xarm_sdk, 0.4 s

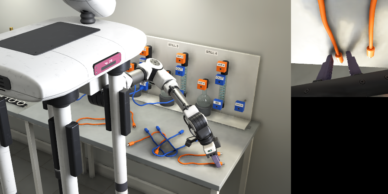R 502 -408 16, 21 -40 -89, 88 47 0, 32. Base. Camera -819 -816 999, 77 46 -44, 51 -86 1
arm.set_servo_cartesian([501.9, -408.1, 16.4, -179.9, 26.7, 118.3])
arm.set_gripper_position(249)
base.move(0.0, 0.0, 0.0)

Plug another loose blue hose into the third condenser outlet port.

arm.set_servo_cartesian([514.2, -363.7, 53.1, -179.9, 26.7, 125.5])
